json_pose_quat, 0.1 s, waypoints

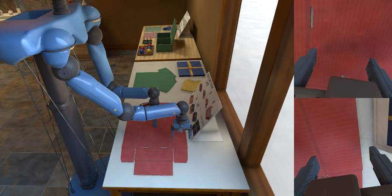R 595 -64 42, 0 1 -100, 100 0 0, 94. L 432 87 42, 0 0 -100, 0 -100 0, 94. Base. Camera 493 -1000 974, -8 82 -56, 100 5 -6
{"right": {"position": [0.595, -0.064, 0.042], "rotation": [0.003, -0.708, -0.707, -0.001], "gripper": 0.094}, "left": {"position": [0.432, 0.087, 0.042], "rotation": [0.000, -1.000, 0.000, 0.000], "gripper": 0.094}, "base": [0.000, 0.000, 0.000]}

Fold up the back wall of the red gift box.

{"right": {"position": [0.593, -0.064, 0.035], "rotation": [0.002, -0.711, -0.703, -0.002]}, "left": {"position": [0.432, 0.088, 0.032]}, "base": [0.000, 0.000, 0.001]}
